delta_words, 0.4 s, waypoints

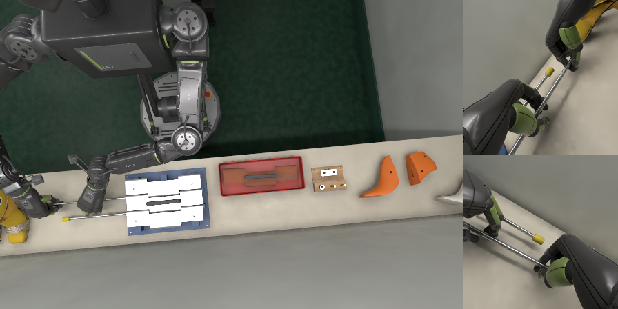R -640 976 -92, 18 98 2, 9 0 -100, 0, tips 8 46 121, 18 45 122, 6 44 65, -10 43 58, -22 41 52. L -511 976 -85, -16 97 -21, 49 26 83, 10, tips 14 -34 125, 24 -59 125, 6 -59 125, -10 -40 66, -21 -39 60. Base. Camera 1861, 0 100 9, 100 0 0

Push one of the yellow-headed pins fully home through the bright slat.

R right 0t510499501i499503501m500500501r500499501l500499501 L left 37 up 4 near 4 tipaway 10 cw 2 tipleft 8 close 1t500500499i500500500m500500500r500500500l500500500
